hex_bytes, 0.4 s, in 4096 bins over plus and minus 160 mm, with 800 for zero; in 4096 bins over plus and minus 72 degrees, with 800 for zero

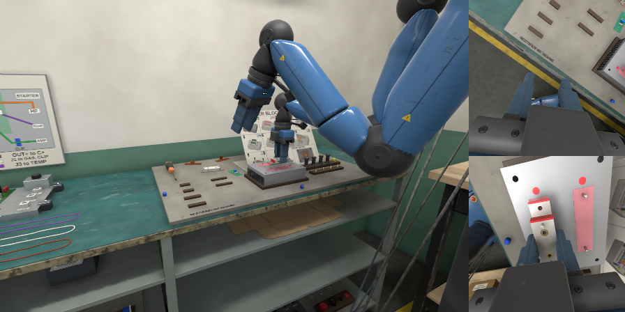R 186 273 887, -1 100 1, -40 -1 92, 27. L 21 98 619, -32 91 27, 64 0 77, 38. Base. Camera 386, 0 28 96, 100 1 0

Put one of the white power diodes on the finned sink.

8088068217FF8037F4D46800800800800800800995800800800
